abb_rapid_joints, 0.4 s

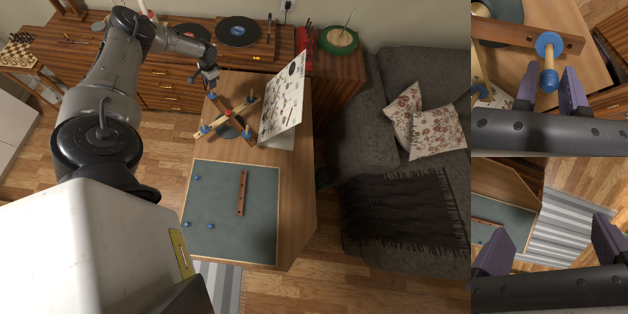R joints 89 46 -81 98 90 -98 52, 546 -252 513, 0 0 -100, 0 -100 0, 94. L joints 54 78 -98 61 107 -49 -10, 349 720 196, 0 0 -100, -23 97 0, 27. Torso joints 543. Base. Head 66 68. Camera 183 52 907, 16 35 -92, 91 -41 0
T_ROB_R: MoveAbsJ [89.0,46.5,-81.4,98.0,90.4,-98.0,51.6], vmax, fine, tool0;
T_ROB_R: g_MoveTo 94.0;
T_ROB_L: MoveAbsJ [54.2,77.7,-97.8,60.5,107.3,-49.4,-10.1], vmax, fine, tool0;
T_ROB_L: g_MoveTo 26.9;
Set_torso [543.1];
Set_base [0.0,0.0,0.0];
Set_head [65.9,67.7];

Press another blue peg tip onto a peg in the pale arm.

T_ROB_L: MoveAbsJ [54.7,78.3,-97.7,61.3,106.7,-49.9,-9.6], vmax, fine, tool0;
T_ROB_L: g_MoveTo 34.0;
Set_head [65.8,67.7];
